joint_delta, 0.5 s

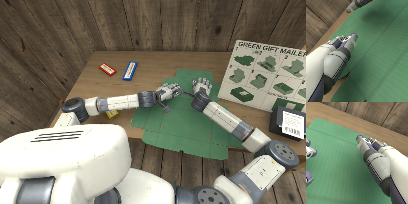R joints 57 49 -66 106 21 -65 84, 648 -220 806, 33 17 -93, 91 -33 27, 30, tips 55 104 74, 27 144 97, 4 153 102, -18 148 95, -40 123 85. L joints 72 19 -85 97 31 -58 58, 592 -79 800, 21 -13 -97, -83 50 -25, 29, tips 55 -104 74, 27 -143 97, 5 -153 102, -17 -142 101, -40 -123 85. Torso joints 564. Base. Camera 44 -145 1533, 58 17 -80, 15 -98 -10

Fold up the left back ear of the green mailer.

R455559502536485548512499t500500500i500500500m500500501r500500499l500499501 L448490482460441543512500t500500500i500500500m500500500r500497496l500500500 B500500500
